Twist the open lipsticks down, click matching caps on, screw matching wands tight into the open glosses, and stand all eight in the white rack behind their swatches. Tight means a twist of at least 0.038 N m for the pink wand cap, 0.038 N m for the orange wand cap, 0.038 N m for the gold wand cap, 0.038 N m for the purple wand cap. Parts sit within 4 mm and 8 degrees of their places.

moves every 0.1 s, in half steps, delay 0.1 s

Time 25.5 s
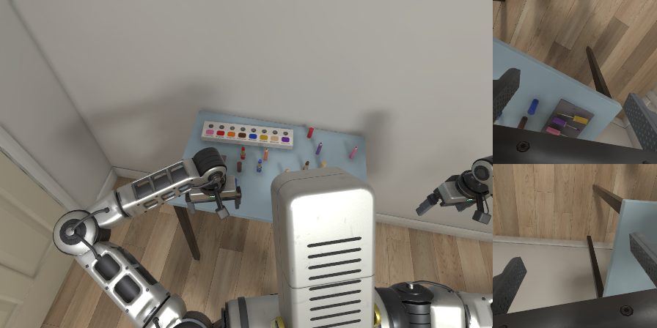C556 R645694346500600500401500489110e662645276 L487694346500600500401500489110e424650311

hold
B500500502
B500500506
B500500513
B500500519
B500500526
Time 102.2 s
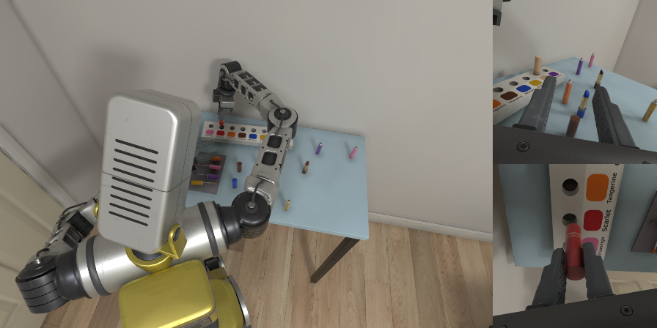C556 R484727459480598497515500401018e533667400 L483712410594500533533499406040e382718340

R501516502
R500506500500502500500
hold
R500500500
hold
hold
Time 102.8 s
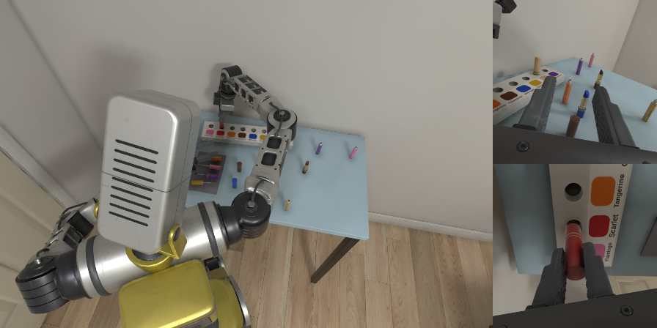C556 R484730460479598498512500401018e533669400 L483712410594500533533499406040e382718340

hold
R499502498
R499506498
R499510498
R500512500
R500512500
R502512499
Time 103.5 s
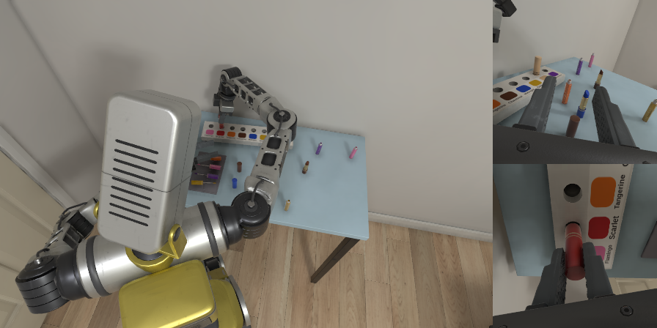C556 R484732459479598498512500401018e533670400 L483712410594500533533499406040e382718340

R502512499
R500510500
R498510501
R500512500
R500512500
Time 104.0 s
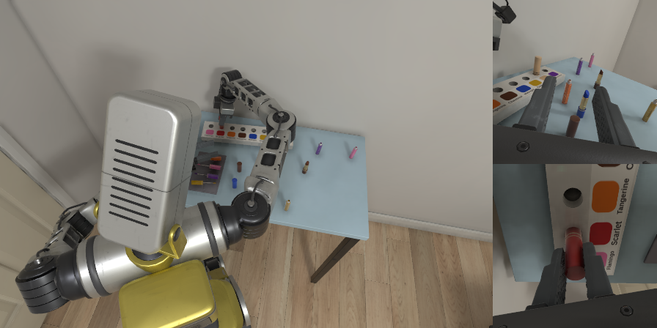C556 R484735459480598498512500401018e533671400 L483712410594500533533499406040e382718340

hold
hold
hold
R500502500500500500512
hold
hold
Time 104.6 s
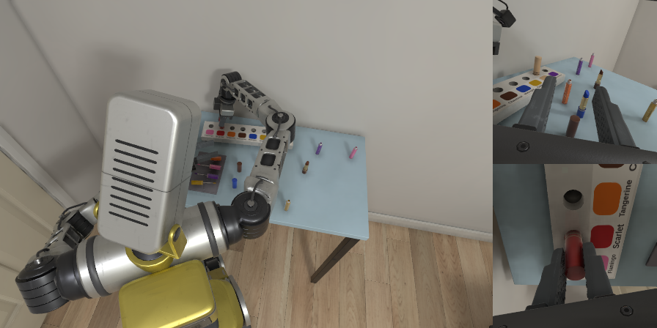C556 R484736459480598498512501401018e533672400 L483712410594500533533500406040e382718340

hold
R500490500
R500472500
R504446499502492499500
R509424495506474498500
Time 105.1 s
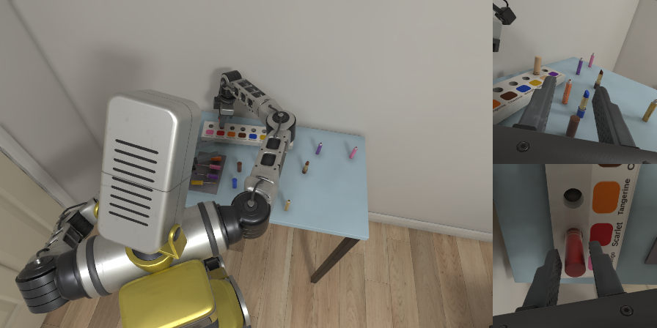C556 R484734459480598498512500401030e533671400 L483712410594500533533499406040e382718340

R528422484509452497500
R561444462513432494500
R591472446513424494500
R605496437513424494500e598490441
R609510436511424494500e594500434
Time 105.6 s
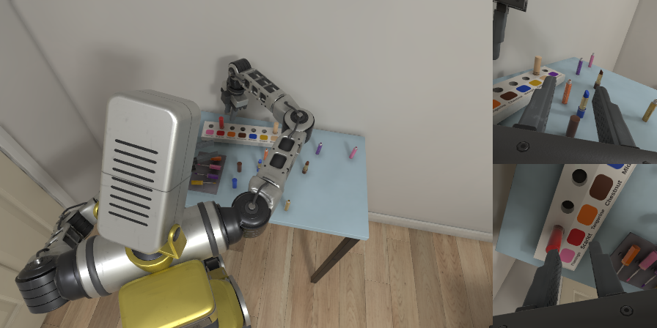C556 R496718452484599499555508417030e546664394 L483712410594500533533500406040e382718340

R610514433508424493500e586508429
R612514433508426493500
R610514433508426493500
R610514433506424494500
R611514435504424494500
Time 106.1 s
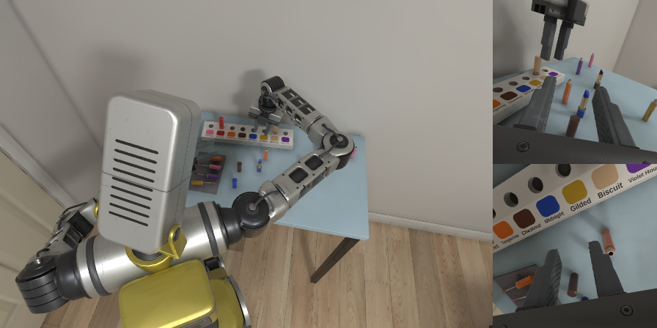C556 R526721435491600500596509472030e569666374 L483712410594500533533499406040e382718340

R611514435504424492500
R609514436504424492500
R600512439504430492500
R586512448503440495500
R569510460501452496500e511510444
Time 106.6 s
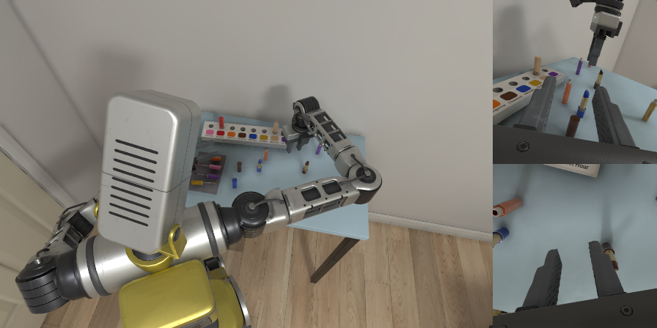C556 R555725417497600500592502539030e581668349 L483712410594500533533500406040e382718340

R548506473499466496500
R528502484499480496500
R512502492499492498500
hold
R498500501
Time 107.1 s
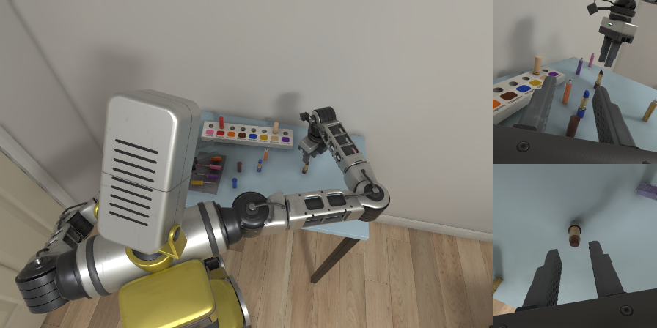C556 R566727410500600500578500563030e583670340 L483712410594500533533500406040e382718340

hold
hold
R500520500
R500540500
R500550500
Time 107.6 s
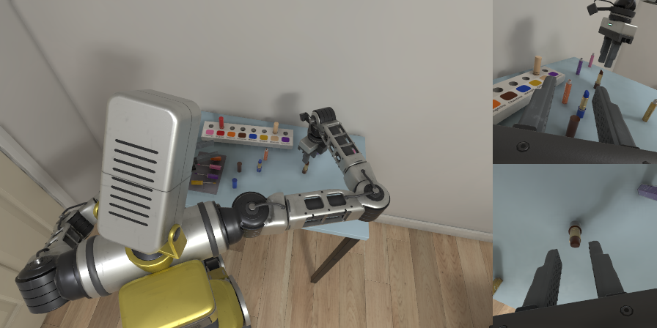C556 R566728410500600500578500563030e583669340 L483712410594500533533499406040e382718340

R501548502
R503538501
R500524500
R499514498500498500500
R500506500500498500480
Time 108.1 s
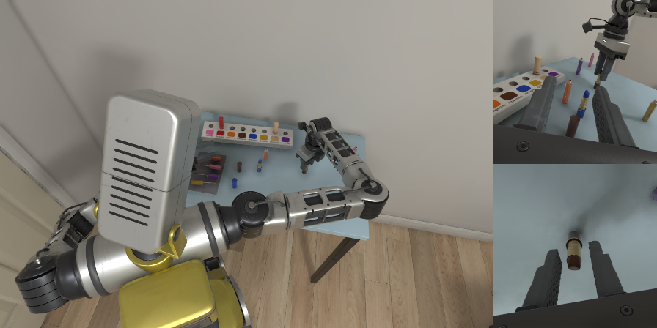C556 R566739411500600500578500563030e583669342 L483712410594500533533499406040e382718340

hold
hold
hold
R498496501
R496478499
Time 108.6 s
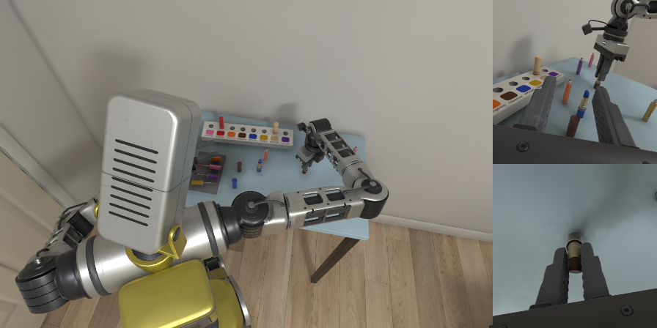C556 R566740411500600500577500563014e583669342 L483712410594500533533500406040e382718340

R494456500501496502500
R487436500500476500500
R481426500500450500500e499506498
R466432501500426500500e499506509
R452444501498410501500e496502520
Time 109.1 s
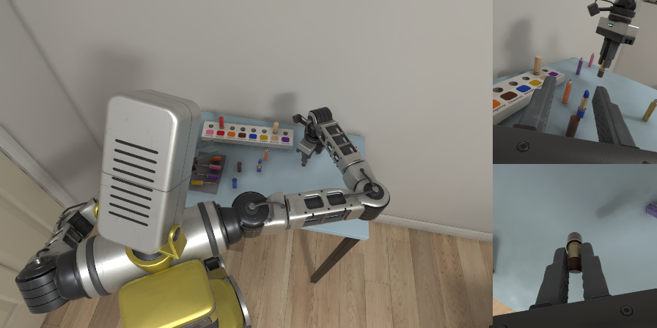C556 R563725411500600501559500581014e583669341 L483712410594500533533499406040e382718340

R432456504498402501500
R416464507500402500500
R409474505500402500500
R409478505500402500500
R409480505501402502500
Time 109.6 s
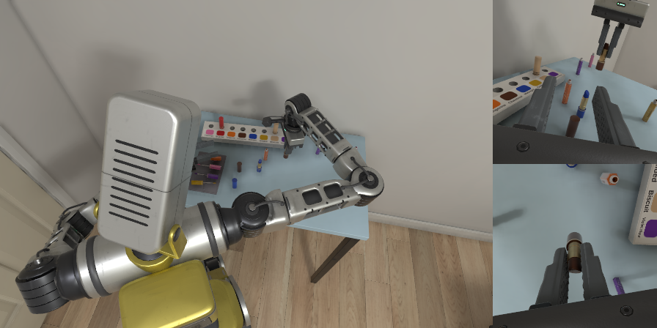C556 R543715412500600500474500596014e581668350 L483712410594500533533499406040e382718340

R411480505500402500500
R411480505500402500500
R409480505500402500500
R407480506498402501500e459482567
R406478504500402500500e455478566
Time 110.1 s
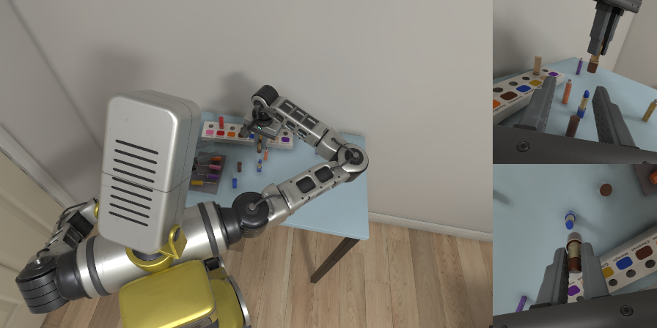C556 R518710413500600500408500538014e574666366 L483712410594500533533500406040e382718340

R404480503501402502500e447478567
R403484499500402500500
R408486495500402500500
R415492491500404500500
R430496488499414503500
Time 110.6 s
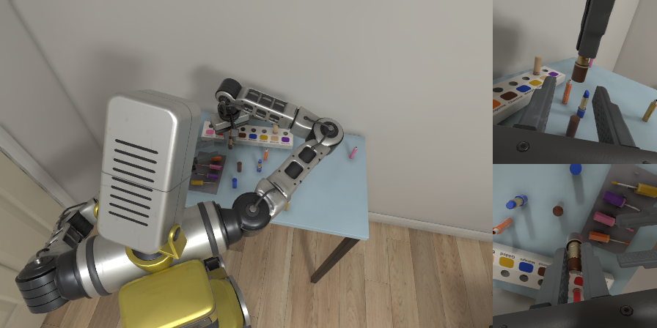C556 R493705413501600500413501450014e560661384 L483712410594500533533499406040e382718340

R445500487499430503500
R458500487500456500500e469492521
R466502488500480500500e473488515
R478502492e486496509
hold
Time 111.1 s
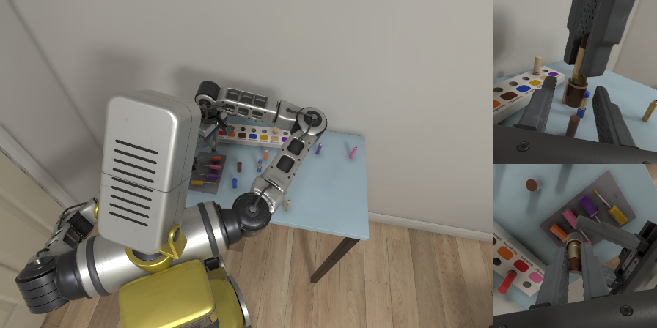C556 R480705410500600500444500417014e550659391 L483712410594500533533499406040e382718340

hold
hold
L500500500500500500460
hold
hold
hold
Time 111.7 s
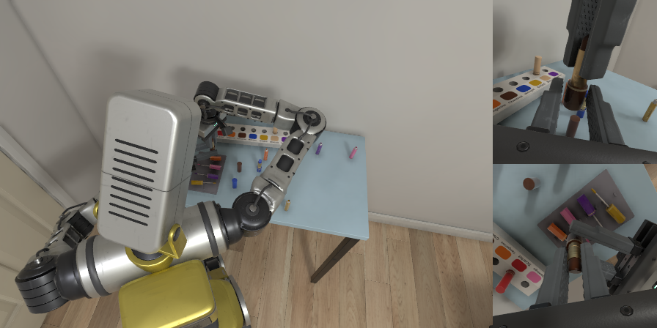C556 R480705409500600500443500418014e549659392 L483712410594500533533500406018e382718340

R500498500500506500500
R500498500502542499500
R500500500502582499500
R500500500500602500500
R501500502500604500500e499490498
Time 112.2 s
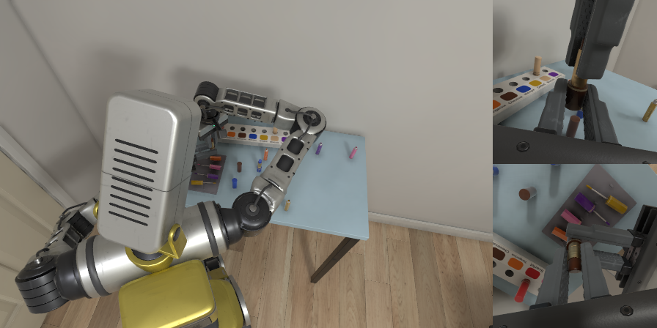C556 R480705409500600500421500438014e549659392 L483712410594500533533500406018e382718340

R500500500500604500500
R500498500502606499500
R500498500502606499500
R500500500500604500500
R501500502500604500500e500494500
